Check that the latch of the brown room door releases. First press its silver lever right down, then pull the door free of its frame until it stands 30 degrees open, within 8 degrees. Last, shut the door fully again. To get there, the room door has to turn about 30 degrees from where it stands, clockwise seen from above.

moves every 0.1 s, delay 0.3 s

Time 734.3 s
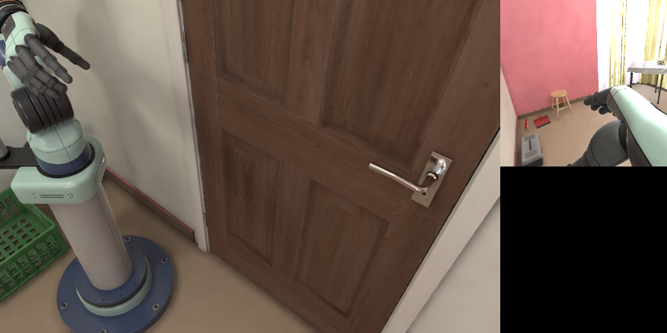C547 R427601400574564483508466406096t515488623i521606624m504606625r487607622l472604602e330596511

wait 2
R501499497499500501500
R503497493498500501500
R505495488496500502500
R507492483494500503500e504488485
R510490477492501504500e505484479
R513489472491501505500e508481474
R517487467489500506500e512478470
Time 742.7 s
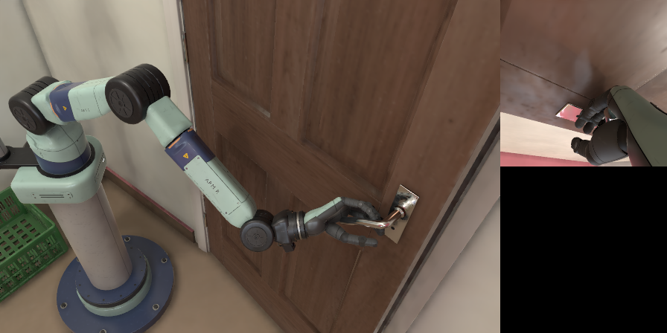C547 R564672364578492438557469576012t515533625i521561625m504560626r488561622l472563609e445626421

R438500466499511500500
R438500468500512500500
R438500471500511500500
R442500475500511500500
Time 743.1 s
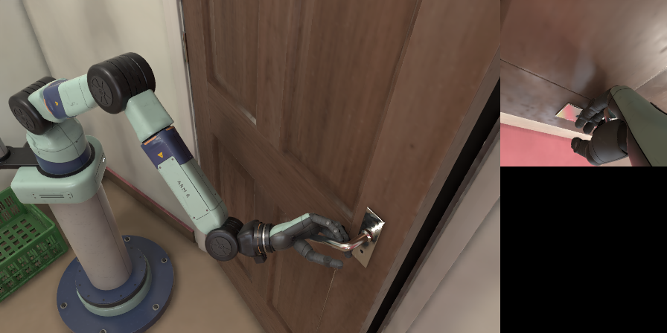C547 R545672352570492429566470568012t515533625i521561625m504560626r488561622l472563609e439618418

R448500479499509500500
R459500483499507500500
R469499488499505500500
R480500492500504499500
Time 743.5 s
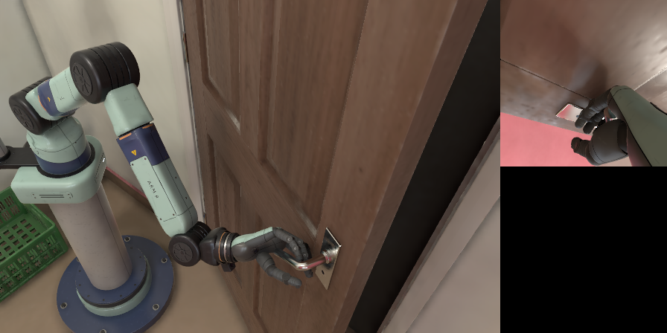C547 R525672342560493420575470559012t515533625i521561625m504560626r488561622l472563609e433611417

R488500495m500501500
hold
hold
hold
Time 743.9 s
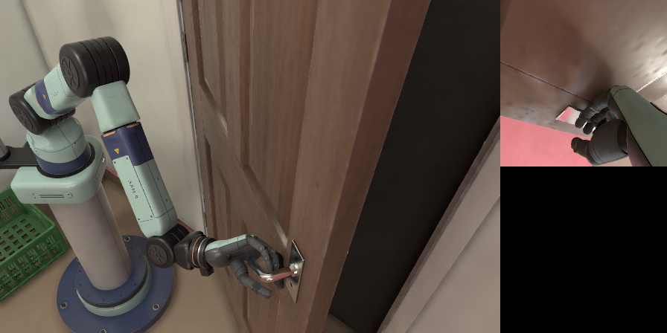C547 R513672338555492417578470554012t515533625i521561625m504560625r488561622l472563609e429608416

hold
R508499501499499500500
R517499504499497500500
R531499509499494500500
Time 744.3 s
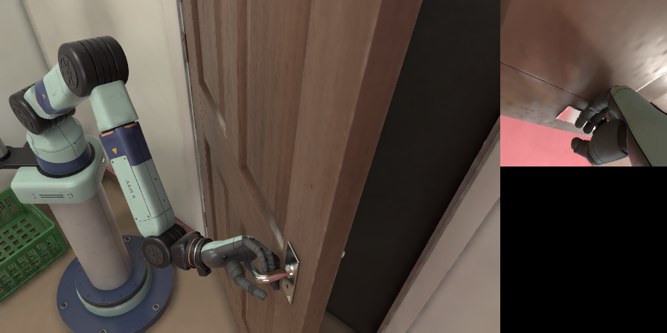C547 R512672337553492416579469553013t515533625i521561625m504561625r488561622l472563609e429608416

R542500513500493500500
R551500518500491500500
R558500522500490500500m500502500
R561500526500489500500m500502500
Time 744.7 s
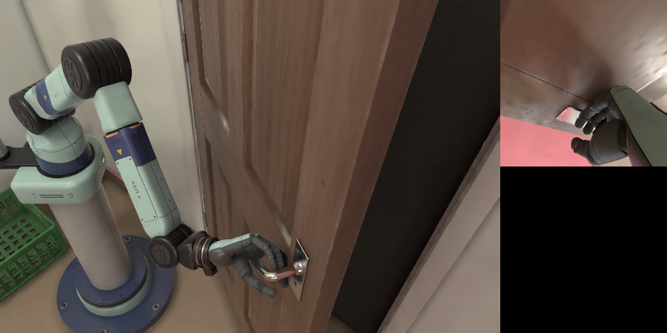C547 R517672339557492418577470556012t515533625i521561625m504559625r488561622l472563609e430609417

R562500529500489500500
R562499531500489500500m500503501
R560499533499488500500
R559500534499488500500
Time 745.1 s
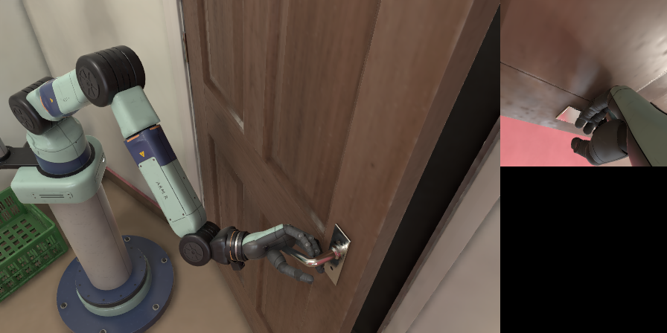C547 R536672347565492424571469564012t515533625i521561625m504560625r488561622l472563609e435614418

R557500536499488500500
R556500538500488500500
R555500540500488500500
R554500542500488500500
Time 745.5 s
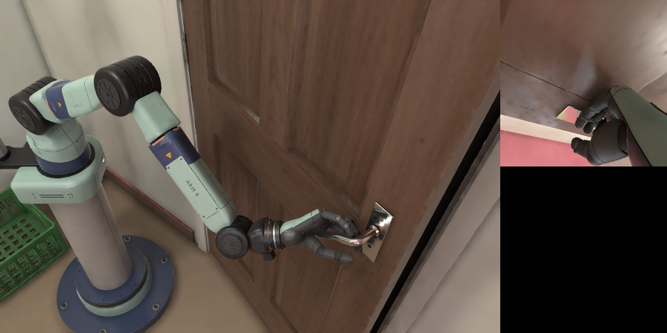C547 R555672358574492433562470572013t515533625i521561625m504561625r488561622l472563609e442622420

R552500543500489500500
R547500540500490500500
R540500536500491500500
R531500529499492500500
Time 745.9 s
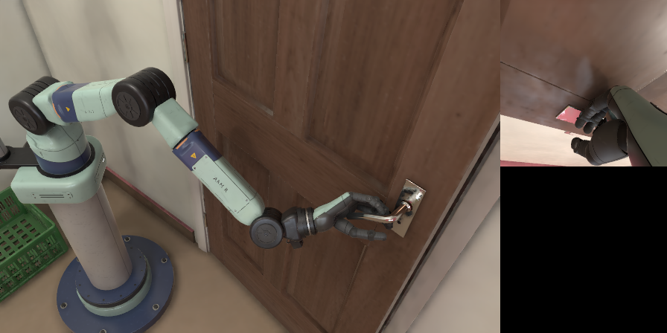C547 R574672371582492443552469579013t515533625i521561625m504561625r488561622l472563609e448630423

R524500523499493500500m500499500
R517500516
R511500512500496501500
R504499507503498504500
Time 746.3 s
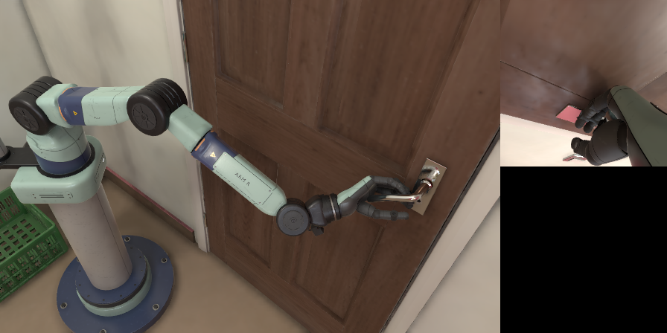C547 R587672384587492451545469584013t515533625i521561625m504562626r488561622l472563609e453639426

R499497505506498507500
R495495506510499512500
R493493507513499516500m500501500
R492491508514500518500
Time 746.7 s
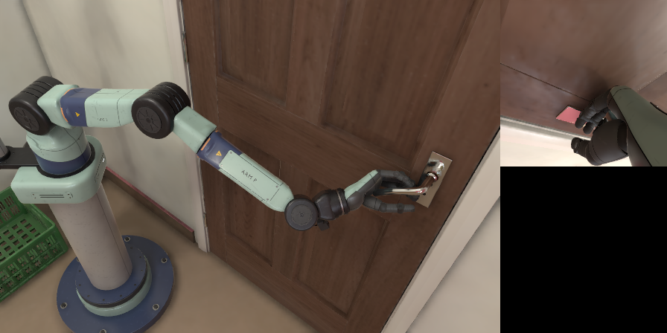C547 R590672388589495454542469585012t515533625i521561625m504560625r488561622l472563609e455643427

R492490507515500519500m500502500
R492489506515500519500m500503500
R491488506516501519500m500504501
R490486505516501519500m500505501
